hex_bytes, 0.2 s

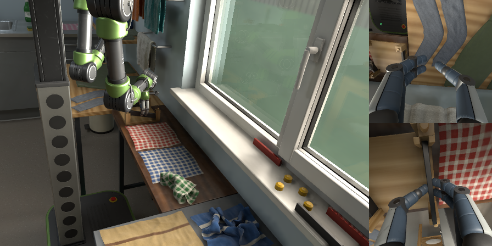R -157 757 1459, 2 100 -6, 40 -6 -92, 3, tips 0 -11 144, 12 9 147, -12 10 145. L -396 580 1698, 0 100 0, -42 0 91, 16, tips 0 18 146, 12 -15 146, -12 -15 146. Base. Camera 822, 5 48 88, 99 -10 0

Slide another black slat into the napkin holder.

7FB7FB844800800800FFF800800800800800800800800800800800800800800800E01800800800800800800800800800800800800
